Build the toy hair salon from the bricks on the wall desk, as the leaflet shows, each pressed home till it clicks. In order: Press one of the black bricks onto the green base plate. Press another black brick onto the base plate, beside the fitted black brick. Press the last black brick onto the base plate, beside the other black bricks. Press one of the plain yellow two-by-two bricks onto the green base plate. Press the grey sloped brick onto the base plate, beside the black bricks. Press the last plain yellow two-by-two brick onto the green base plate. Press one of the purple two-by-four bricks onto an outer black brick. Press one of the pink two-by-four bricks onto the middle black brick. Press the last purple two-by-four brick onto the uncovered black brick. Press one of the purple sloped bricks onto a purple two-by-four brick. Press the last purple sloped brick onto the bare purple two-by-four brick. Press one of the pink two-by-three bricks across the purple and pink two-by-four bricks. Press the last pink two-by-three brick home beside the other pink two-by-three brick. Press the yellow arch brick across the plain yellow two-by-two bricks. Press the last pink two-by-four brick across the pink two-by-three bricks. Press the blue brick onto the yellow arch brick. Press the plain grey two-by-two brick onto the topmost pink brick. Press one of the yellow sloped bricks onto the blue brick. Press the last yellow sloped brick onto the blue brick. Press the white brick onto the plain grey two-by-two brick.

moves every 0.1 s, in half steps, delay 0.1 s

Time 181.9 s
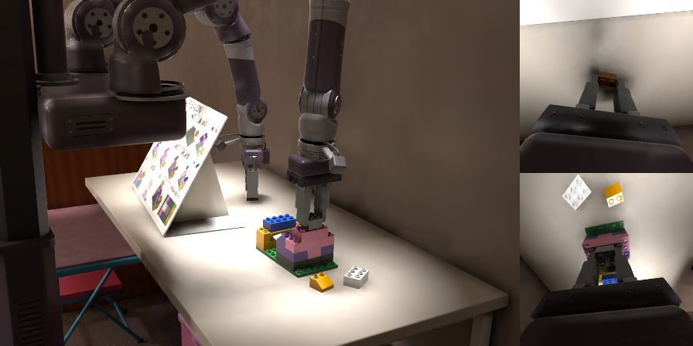C516 R524599508497600504414500449030e521472504 L494621614500600500488500599031e472498601

R496516500 L500500500
R496518498 L500500500
hold
hold
hold
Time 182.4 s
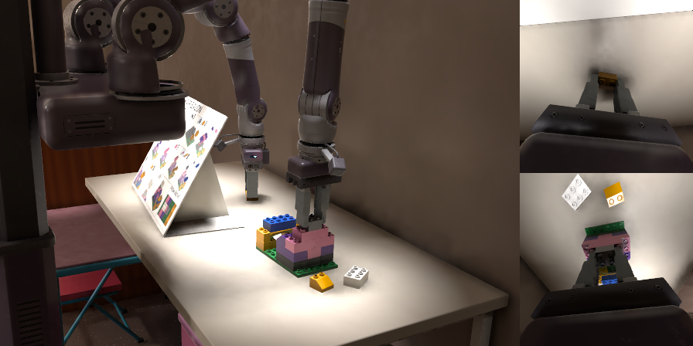C516 R524600509498600505414500449030e521473504 L494621614500600500488500599031e472498601

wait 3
R496508500
R496500500499500502510
hold
hold
R495498497
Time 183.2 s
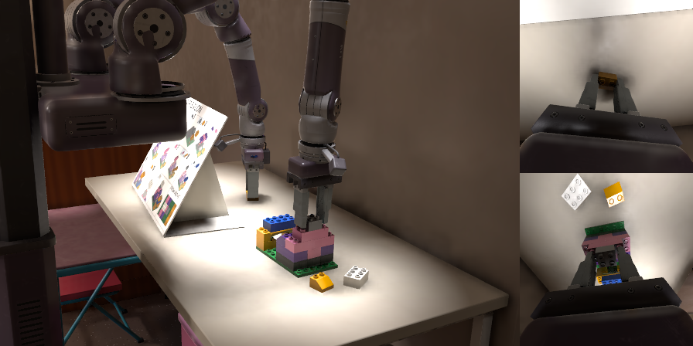C516 R524600509497600504414500449040e521473504 L494621614500600500488500599031e472498601

R496494498 L498496499
R498486499 L498486499
R497478496500498500500 L500476496
R503486486498496499500 L512472482500496500500
R512502473496494498500 L525470461500494500500
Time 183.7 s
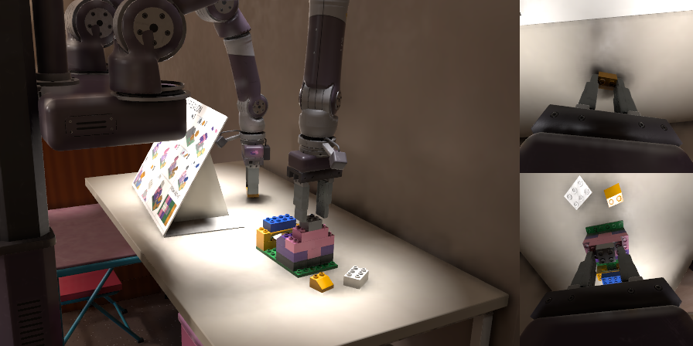C516 R524597508497600504414500448040e520470504 L495617613500600500488500599031e472496601

R519512460497494496500 L541470436500490500500
R521516452499494497500 L553470417500488500500
R510524451499492497500 L552470407498486499500
R494534456496488498500 L547468403498484499500
R489536458496488498500 L538468400498484499500
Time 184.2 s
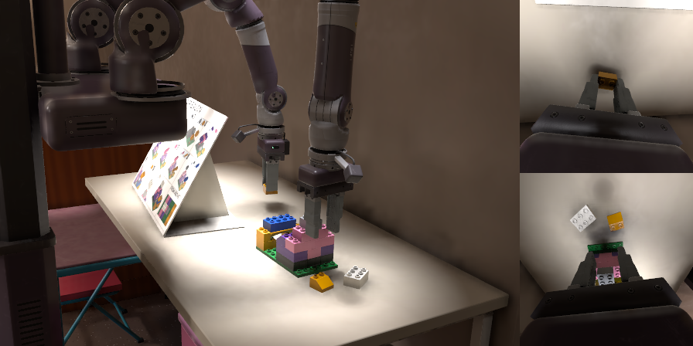C516 R528602497499600503418500442040e522474495 L507610594500600501477499597031e477490587

R493534458496488498500 L531470399498486499500
R499528463496490498500 L525472398497486501500
R502520471497494496500 L518474394497484501500
R501510480499496497500 L512474393498484499500
R499504488498498499507 L503476393498486499500
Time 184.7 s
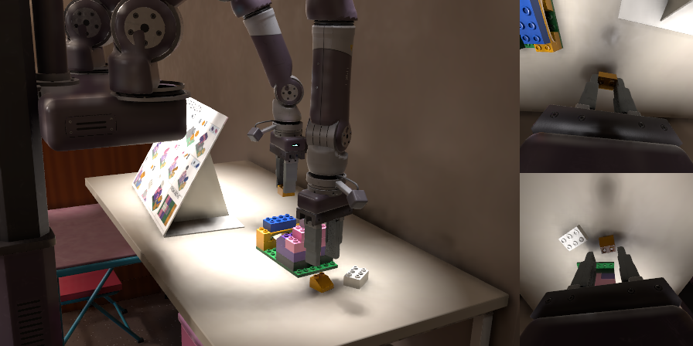C516 R528610487500600500424500435040e519483486 L515602566500600501463499593031e479485567

R499504497 L496482393498486499500
R499504502 L489490397497486501500
L487498414497488501500
L486506433498490499500
R497498501 L490512456498494499500
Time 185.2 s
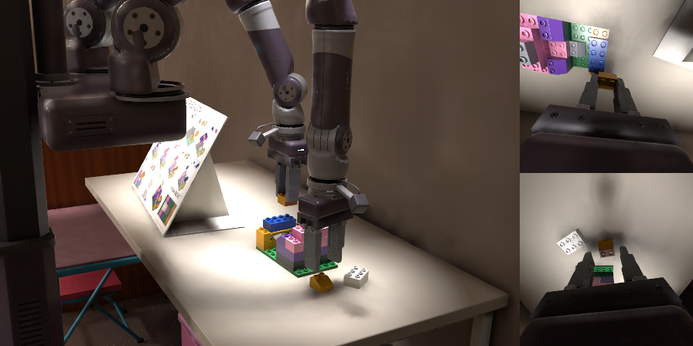C516 R528612486500600500424500435047e519485486 L513599539500600501452499588031e477483549

L493512476
L497510489498498499500
L496506498
L497504501
hold
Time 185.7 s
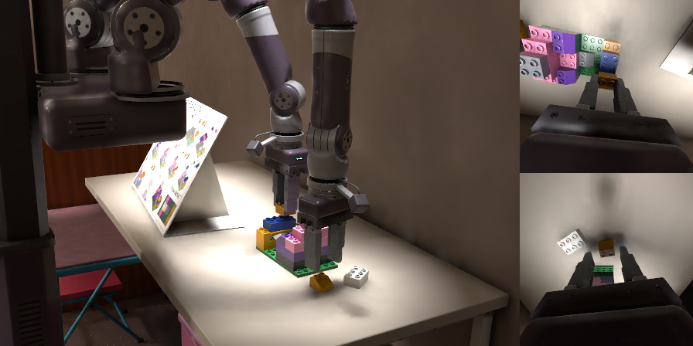C516 R528612486500600500424500435047e518485486 L512602535500600500450500586031e477485545

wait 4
R499498502 L496498503
hold
hold
hold
L497498501
hold
hold
R495510502500498500504 L499502502
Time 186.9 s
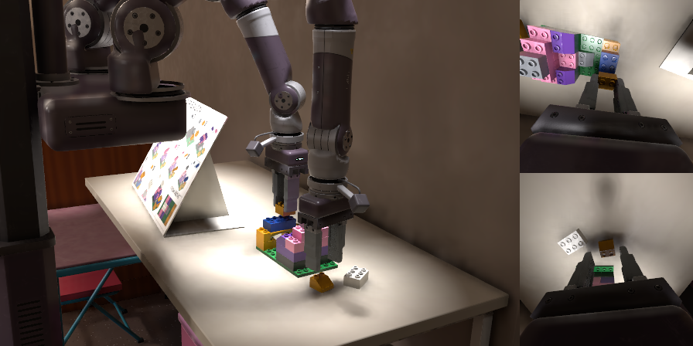C516 R528612486500600500424500435047e519485486 L512602535500600501450500586031e477485545

R494524503 L500508500
R495530502 L500508500
R497528501 L500506500
R497524501 L497504501
R496518500 L497504501
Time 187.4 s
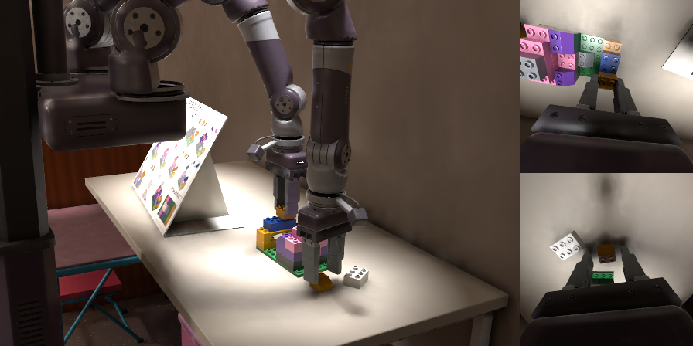C516 R528619487500600500425500434051e519491486 L513604535500600501450500586031e477487545

R497508501
hold
hold
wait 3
R500498500
hold
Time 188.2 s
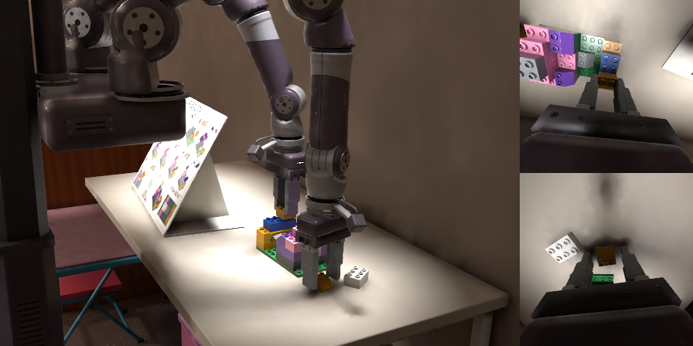C516 R528620487500600500425500434051e518494486 L513604535500600501450500587031e478487545

hold
hold
R497498501500500500460 L497510501
R497498501500500500460 L497516501
R497500501500500500463 L497516501
L497518501500500500500
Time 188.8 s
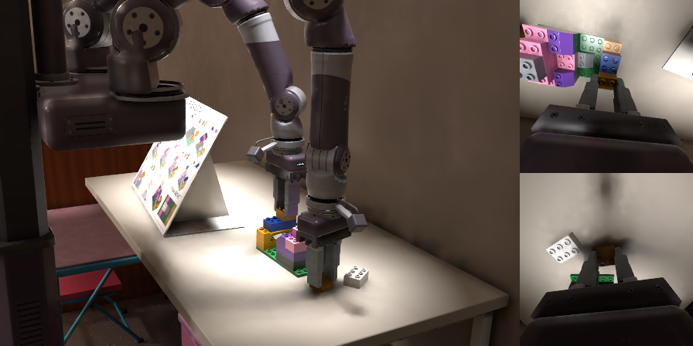C516 R528620487500600500425500434031e519494486 L513605535500600501450499587031e478488545

hold
hold
hold
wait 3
L497508501
L497500501500500500510
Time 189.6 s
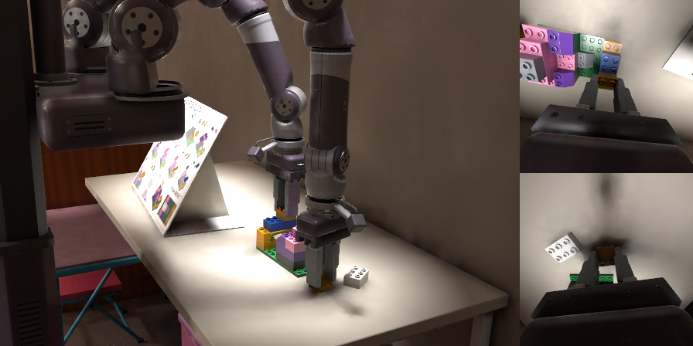C516 R528620487500600500425500434030e519494486 L513605535500600501450499587031e478489545

hold
L497498501
hold
R497496501 L497494501
R497474501 L497476501
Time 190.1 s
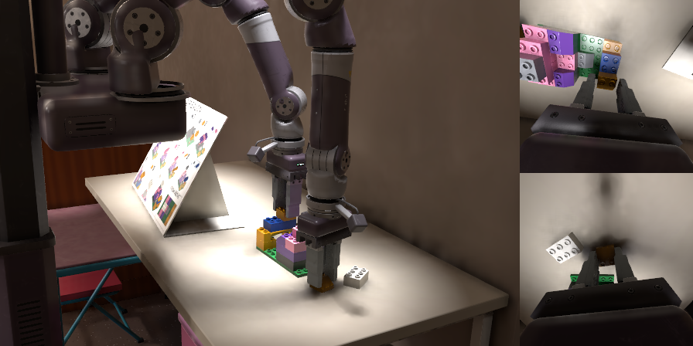C516 R528620487500600500425500434030e519494486 L513605535500600501450499587041e478488545

R499448502 L498456504498500499540
R497428501 L499454520498500499540
R495418502500502500500 L502464539500500500536
R491414513500514500500 L508478561
R484416526502528501500 L512490579
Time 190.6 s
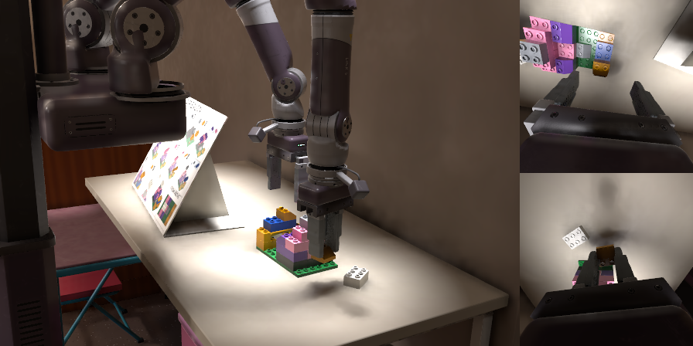C516 R528604487501600500423501436030e518479486 L514596540500600500450500587094e476480548

R477420540501544503500 L516504593
R470430552501558503500 L518518602
R467454557502562501500 L517528604
R467474557502564501500 L516534602
R466490555502564501500 L514536593
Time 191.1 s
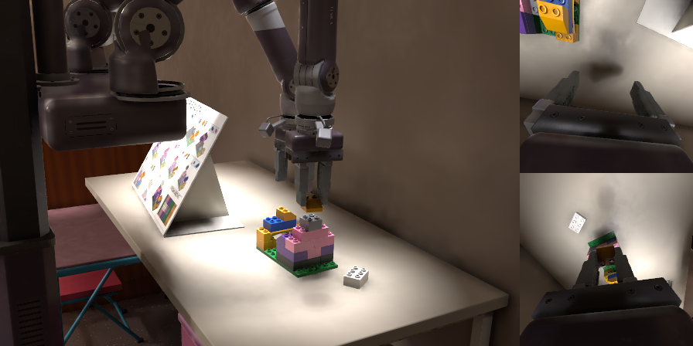C516 R522586499501600500402501478030e513460495 L519600567499600499450500587094e479483565

R466502555502564501500 L513536586
R466508555500564500500 L511532569
R466514555500564500500 L506526548
R466518555500564500500 L502516526
R466522555501566498500
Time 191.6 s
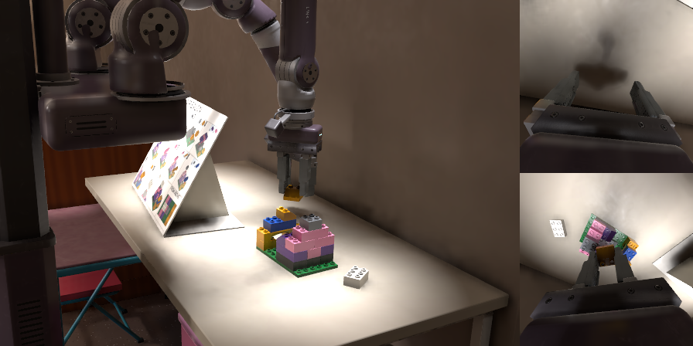C516 R515586513500600500405500532030e506460508 L522608584499600499450500587094e482494578

R466526555501564498500
R467526553500562500500
R476522549500554500500
R485518537502542501500
R489516526503528499500
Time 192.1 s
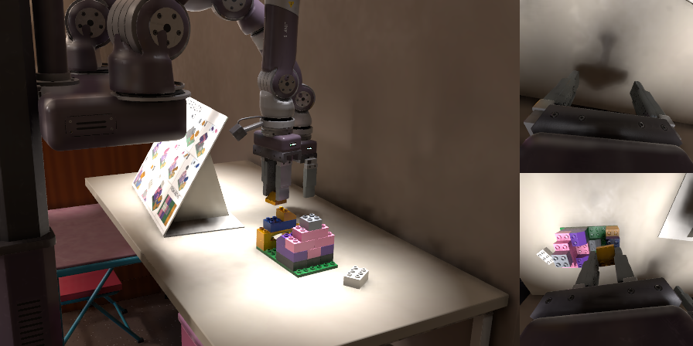C516 R507594528500600499441501580030e502466523 L522609585500600500450500587094e482495578

R492512514503514499500
R496508507500508500500
R499506502500502500500
hold
hold
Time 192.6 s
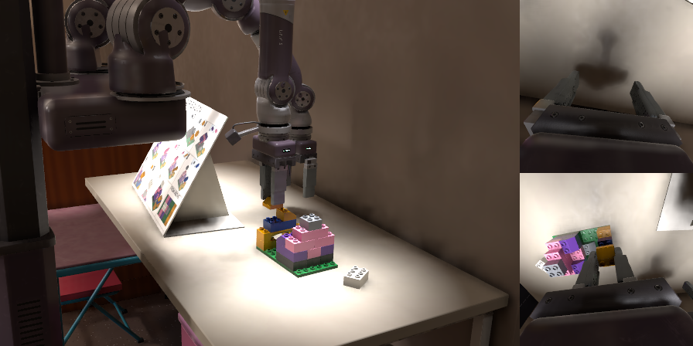C516 R506597531500600500449500586030e500470525 L522609585500600500450500587094e482495578

hold
hold
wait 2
L499498497
hold
hold
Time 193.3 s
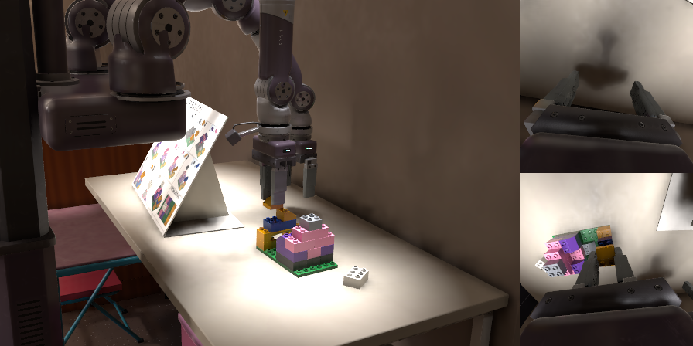C516 R506597531500600500449500586030e499470525 L522609585500600500450500587094e482495578

hold
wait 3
R497508496
R497516496
R500518500
R500518500
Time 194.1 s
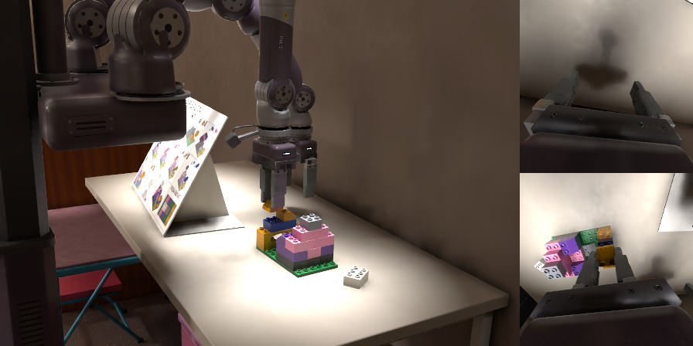C516 R506599530500600500449500586030e499472524 L522609585500600500450500587094e482495578

R500516500
R500514500500500500500
R498510499
R498508499
R498504499
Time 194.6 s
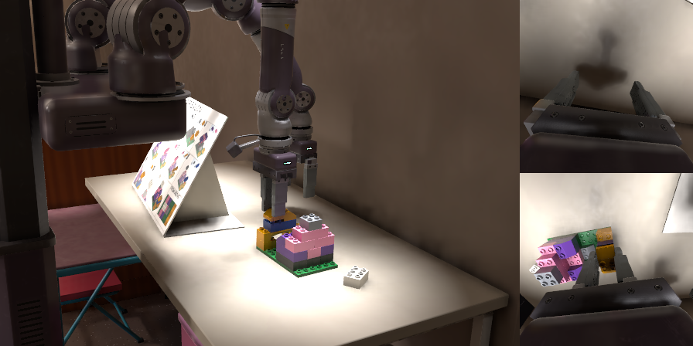C516 R506603531500600500449500586030e500477525 L522609585500600500450500587094e482495578

R498504499
hold
hold
R498510499
R498516499
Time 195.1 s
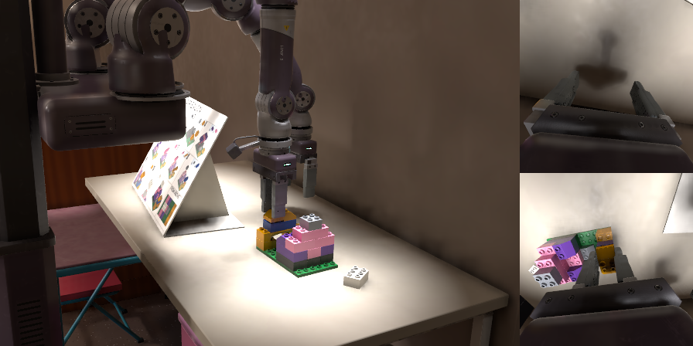C516 R506604531500600500449500586030e500477525 L522609585500600500450500587094e482495578

R498518499
R498520499
hold
hold
hold
hold
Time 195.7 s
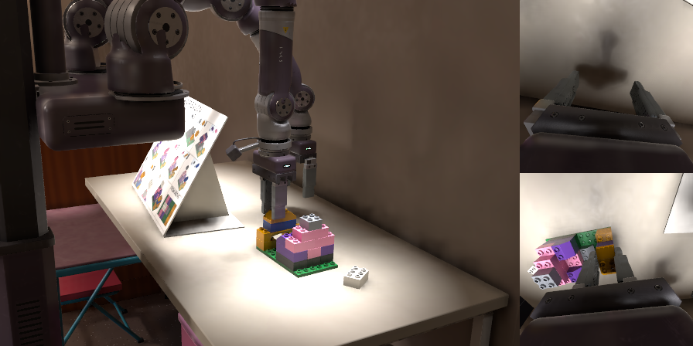C516 R506604531501600500449500586030e500478524 L522609585500600500450500587094e482495578

hold
R498510499
R496502498499500502510
R496500498
hold
hold
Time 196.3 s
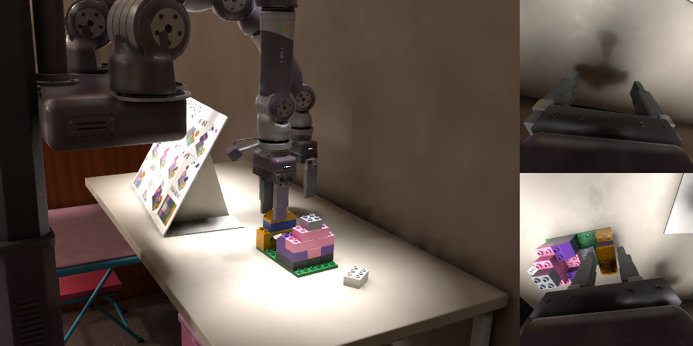C516 R506605530500600500449500586040e500478524 L523609585500600500450500587094e482495578

R497494501
R497474501
R499456497500500500511
R509450487500496500500
R520452475500492500500
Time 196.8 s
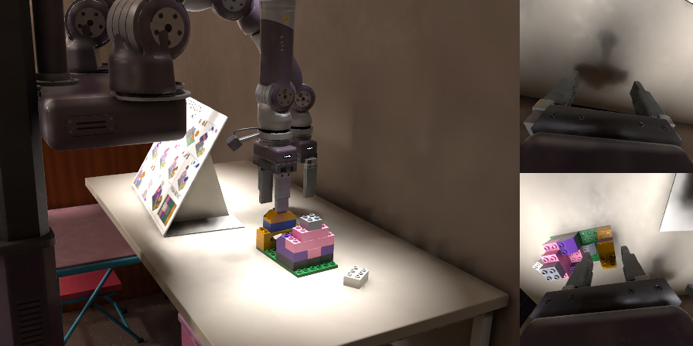C516 R507598530500600500449500586051e499473524 L522609585500600500450500587094e482495578

R535456460500486500500
R546462448500480500500
R554472438498478499500
R558480434498476499500
R561488433498474499500
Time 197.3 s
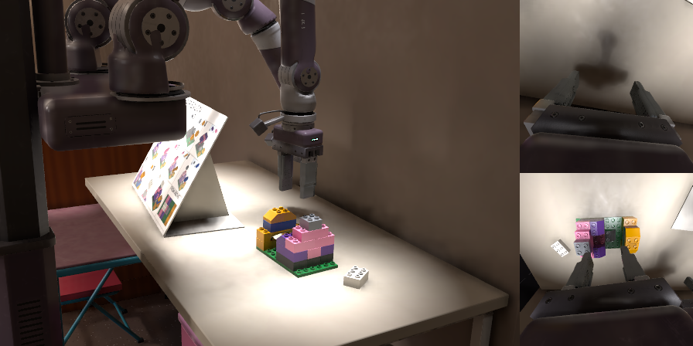C516 R518588518500600500436500577051e504463511 L522609585500600500450500587094e482495578

R562496431498474499500
R560506430498476499500
R560518435498476499500
R556538437498476499500
R551556443498478499500
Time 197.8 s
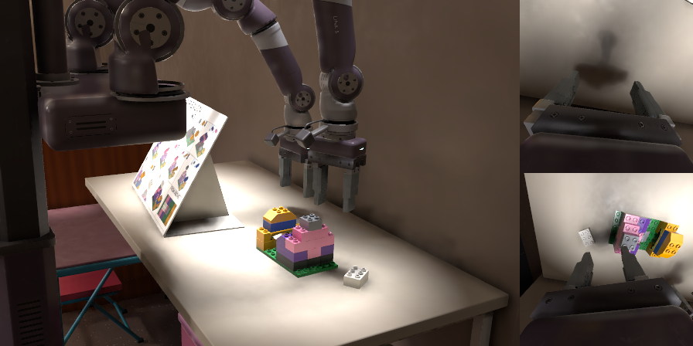C516 R535590500499600501419499559051e514465496 L522609585500600500450500587094e482495578

R541568454498484499500
R529572468499488497500
R513566484
R501556494
R498536499
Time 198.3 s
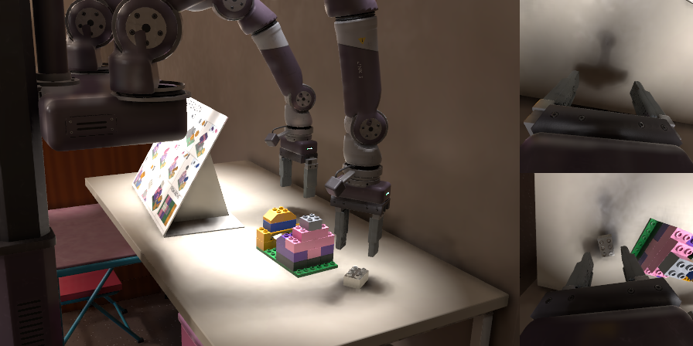C516 R544608491499600500413499550051e524482489 L522609585500600500450500587094e482494578

R497516501
hold
hold
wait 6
R496498503
hold
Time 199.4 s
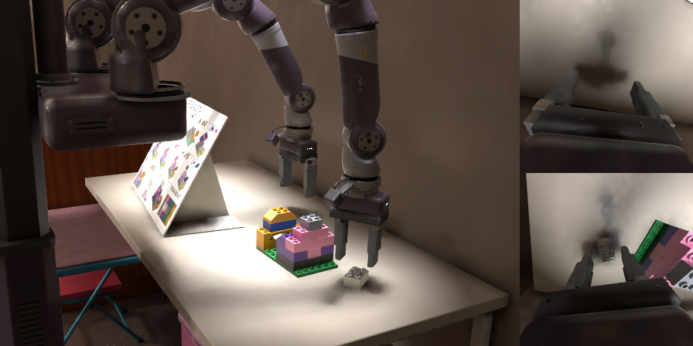C516 R544612491500600500413500550051e525487489 L522609585500600500450500587094e482495578

hold
hold
R499510502
R498522504
R498530504
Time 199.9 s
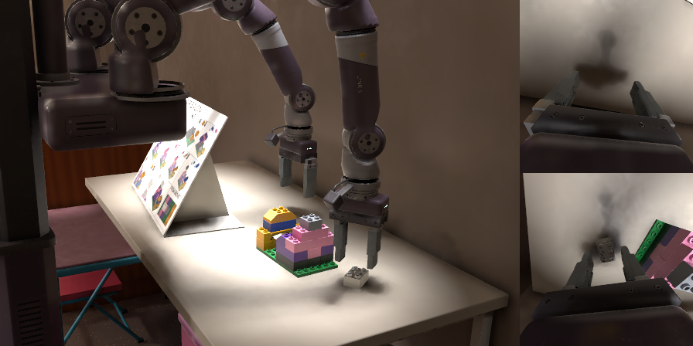C516 R544614491500600500413500550051e525488489 L522609585500600500450500587094e482495578

R499530502
R499524502
R497518501
hold
hold
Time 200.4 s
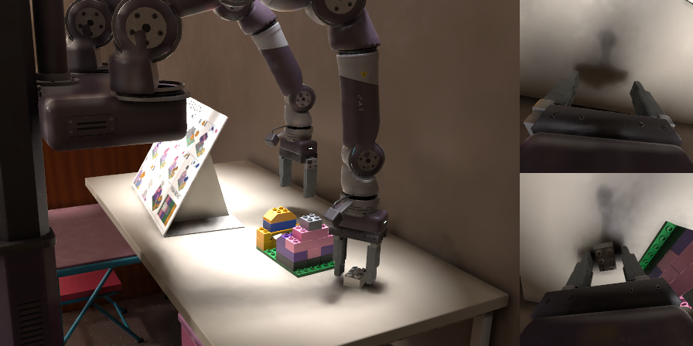C516 R544621492500600500413500550051e527495490 L522609585500600500450500587094e482495578

hold
R497498501500500500460
R497498501500500500460
R498498499500498500460
R498498499500498500490
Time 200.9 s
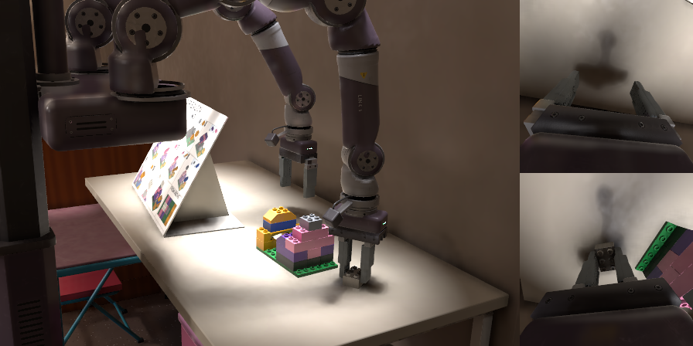C516 R544621492500600500413500550031e527495490 L522609585500600500450500587094e482495578

R497498501500500500490
R497498501500500500490
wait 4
R497472501
R496444503
R489426508500490500500
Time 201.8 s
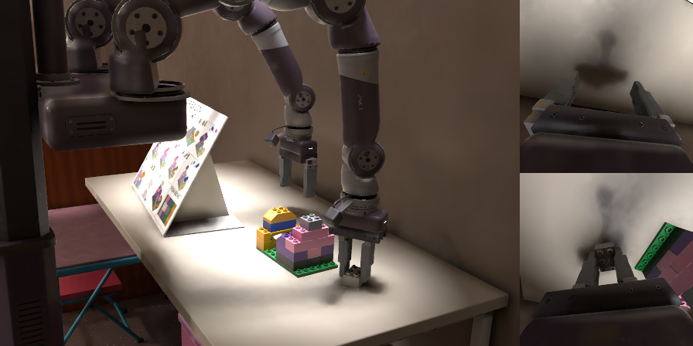C516 R544619492500600500413500549030e527493489 L522609585500600500450500587094e482495578

R482418513500476500500
R474412523500462500500
R466414530499452502500
R462420532499448502500
R462432532499448502500
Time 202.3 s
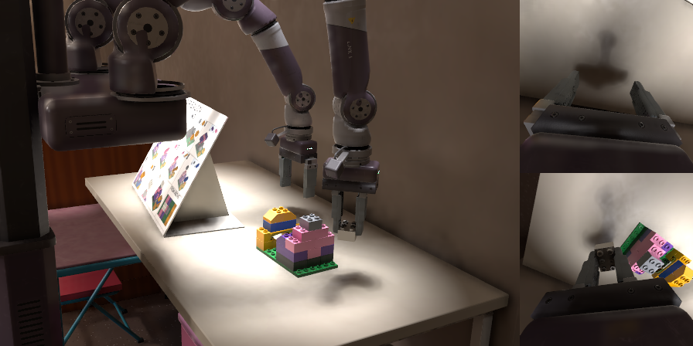C516 R539597496501600500403501525030e518473492 L522609585500600500450500587094e482495578

R464454533500446500500
R462478532500446500500
R462496532499448502500
R465506531499450502500
R470512527502456501500
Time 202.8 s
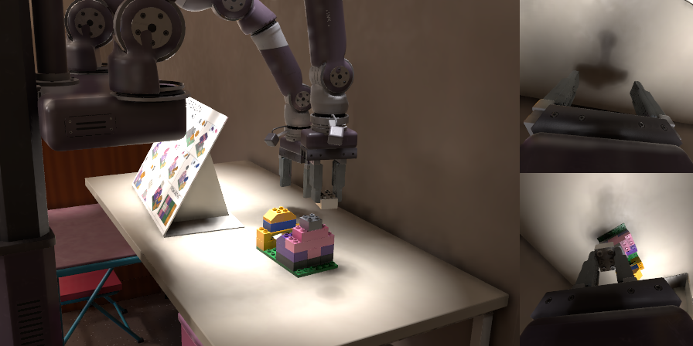C516 R529587504500600499403500476030e510463499 L522609585500600500450500587094e482495578

R475516521503466499500
R484516512501478498500
R490514506500488500500
R494510503
R497506501
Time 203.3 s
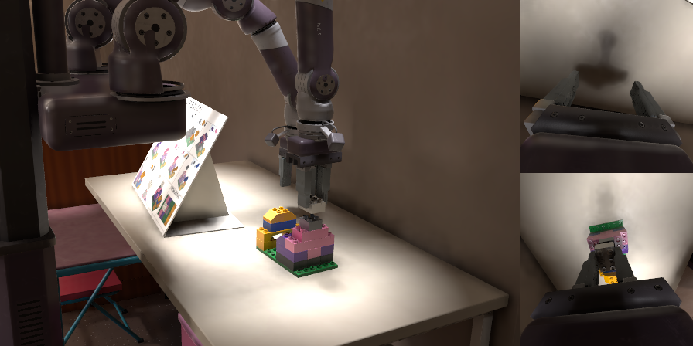C516 R524591509500600500414500450030e510466504 L522609585500600500450500587094e482495578

hold
hold
R497498501
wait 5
R495504502
R493508501
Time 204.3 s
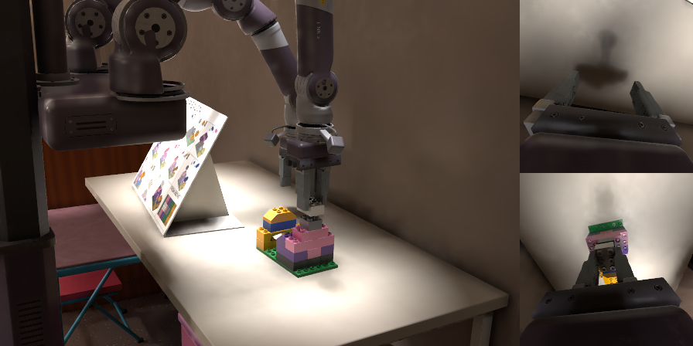C516 R524592509500600500414500450030e511466504 L522609585500600500450500587094e482495578

R495508502
R497508501
R497506501
hold
R498504499
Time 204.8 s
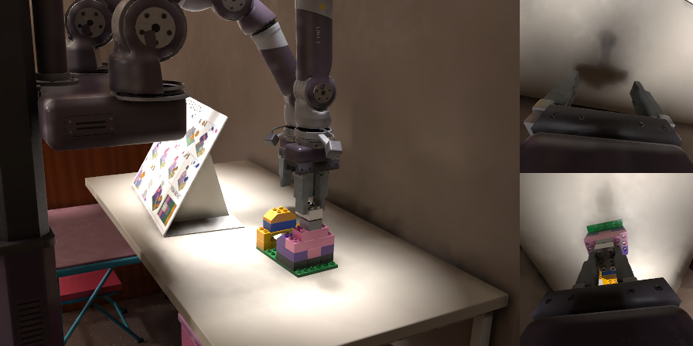C516 R523594510500600500414500450030e511468505 L522609585500600500450500587094e482495578

hold
hold
R498510499
R498516499
R497518501
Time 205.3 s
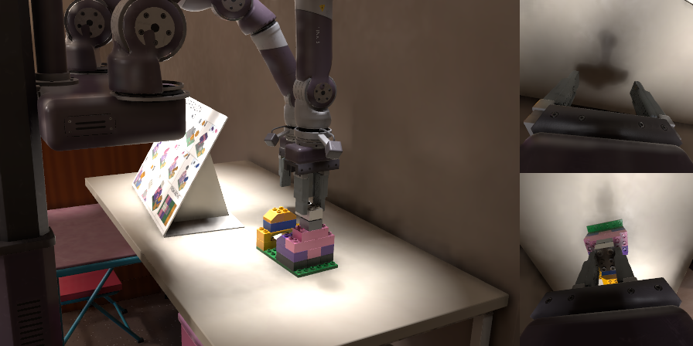C516 R523595510500600500414500449030e512469505 L522609585500600500450500587094e482495578

R497518501
R498520499 L500500500
hold
hold
hold
